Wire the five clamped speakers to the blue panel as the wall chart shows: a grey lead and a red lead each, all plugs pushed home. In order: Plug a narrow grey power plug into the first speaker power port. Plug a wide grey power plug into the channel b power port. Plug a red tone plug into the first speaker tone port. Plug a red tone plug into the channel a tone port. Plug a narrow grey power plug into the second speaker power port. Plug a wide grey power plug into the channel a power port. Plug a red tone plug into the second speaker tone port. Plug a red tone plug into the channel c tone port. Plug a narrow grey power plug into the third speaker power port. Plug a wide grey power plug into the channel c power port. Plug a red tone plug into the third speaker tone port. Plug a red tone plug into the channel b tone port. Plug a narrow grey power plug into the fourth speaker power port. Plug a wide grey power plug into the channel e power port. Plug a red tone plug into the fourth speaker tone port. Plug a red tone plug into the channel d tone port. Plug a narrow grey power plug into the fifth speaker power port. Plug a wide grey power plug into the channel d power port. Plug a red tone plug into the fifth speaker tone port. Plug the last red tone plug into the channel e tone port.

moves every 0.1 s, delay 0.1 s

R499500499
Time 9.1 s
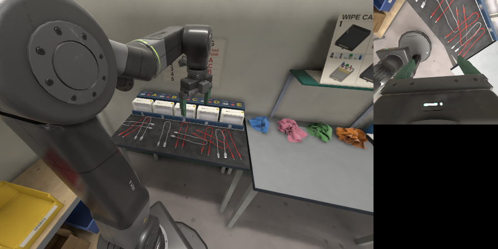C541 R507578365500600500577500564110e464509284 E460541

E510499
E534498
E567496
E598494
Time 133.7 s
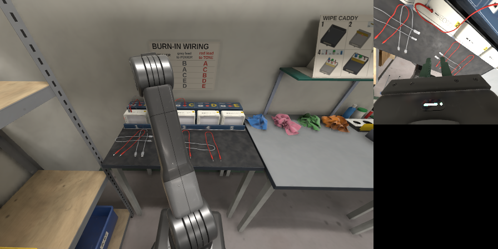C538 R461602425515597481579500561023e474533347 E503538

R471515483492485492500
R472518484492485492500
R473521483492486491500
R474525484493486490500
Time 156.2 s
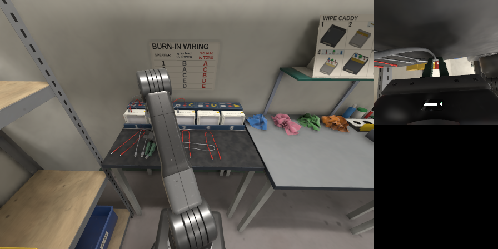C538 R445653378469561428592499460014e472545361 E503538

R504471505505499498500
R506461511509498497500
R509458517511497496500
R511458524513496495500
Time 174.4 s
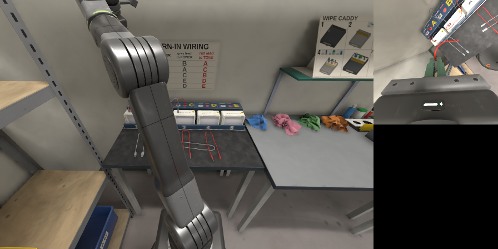C538 R429528415483592535571536439006e474519322 E503538

hold
hold
hold
hold
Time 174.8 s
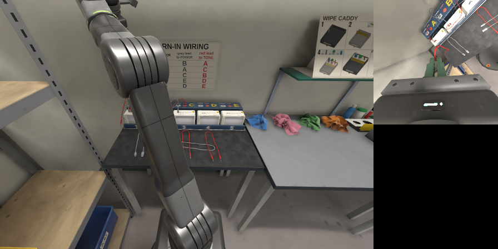C538 R429528415483592535571536439006e474519322 E503538

hold
hold
hold
hold
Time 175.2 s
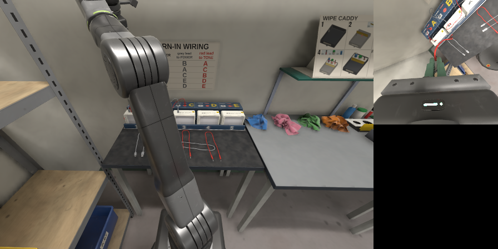C538 R429528415483592535571536439006e474519322 E503538

hold
hold
hold
hold
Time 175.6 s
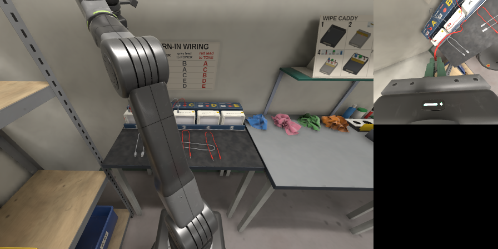C538 R429528415483592535571536439006e474519322 E503538

hold
hold
hold
hold
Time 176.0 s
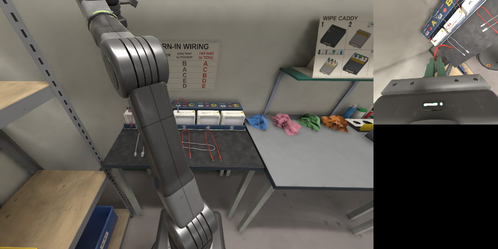C538 R429528415483592535571536439006e474519322 E503538

hold
hold
hold
hold
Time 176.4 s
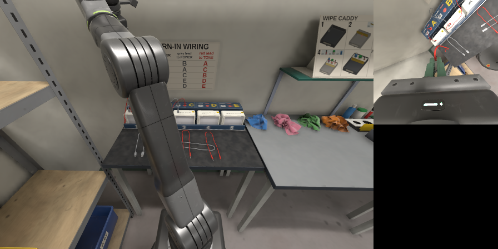C538 R429528415483592535571536439006e474519322 E503538

hold
hold
hold
hold
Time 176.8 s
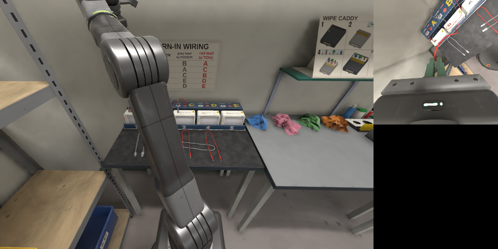C538 R429528415483592535571536439006e474519322 E503538

hold
hold
hold
hold
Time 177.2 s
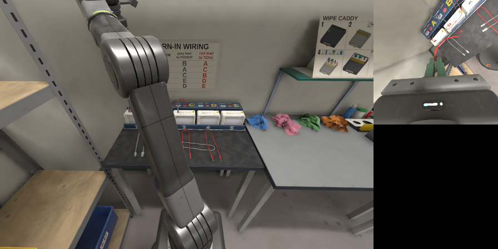C538 R429528415483592535571536439006e474519322 E503538

hold
hold
hold
hold
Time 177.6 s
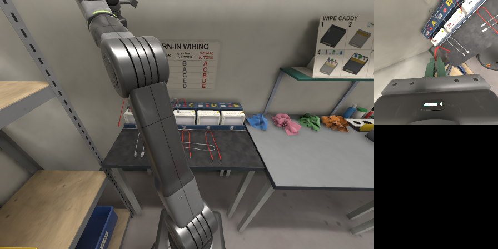C538 R429528415483592535571536439006e474519322 E503538

hold
hold
hold
hold
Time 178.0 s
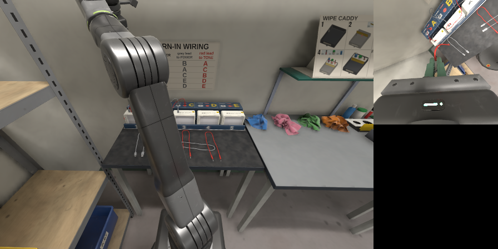C538 R429528415483592535571536439006e474519322 E503538

hold
hold
hold
hold
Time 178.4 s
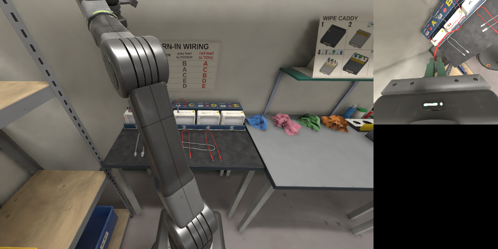C538 R429528415483592535571536439006e474519322 E503538

hold
hold
hold
hold
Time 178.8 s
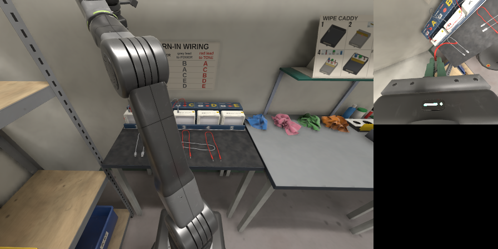C538 R429528415483592535571536439006e474519322 E503538

hold
hold
hold
hold
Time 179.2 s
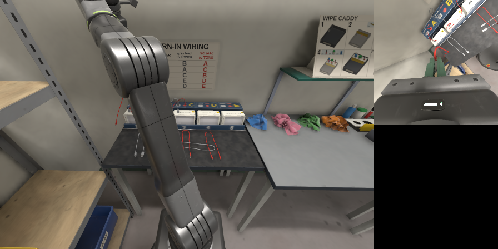C538 R429528415483592535571536439006e474519322 E503538

hold
hold
hold
hold
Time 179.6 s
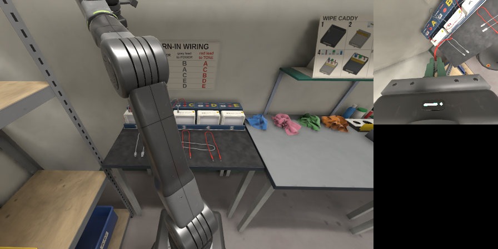C538 R429528415483592535571536439006e474519322 E503538

hold
hold
hold
hold
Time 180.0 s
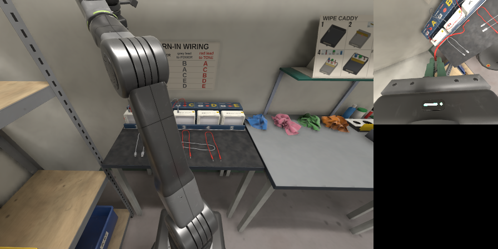C538 R429528415483592535571536439006e474519322 E503538

hold
hold
hold
hold
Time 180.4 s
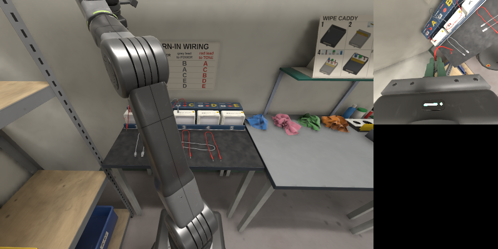C538 R429528415483592535571536439006e474519322 E503538

hold
hold
hold
R509498488501495499500
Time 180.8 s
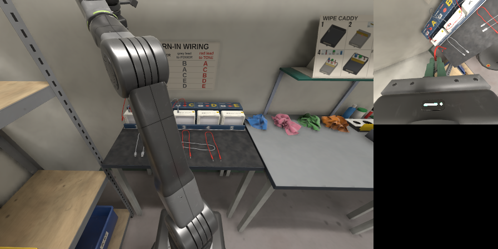C538 R429528415483592535571536439006e474519322 E503538

R516497476502490498500
R523495465503486497500
R525497462503484496500
R525500461503483496500
